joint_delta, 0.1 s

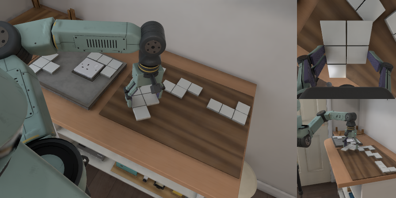R joints -69 110 75 120 65 92 74, 611 21 62, 0 0 -100, 78 -63 0, 99. Torso joints 576. Base. Camera 185 -197 644, 57 27 -77, 54 -84 11

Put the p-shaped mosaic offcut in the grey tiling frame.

R455486491508507511355491 T501
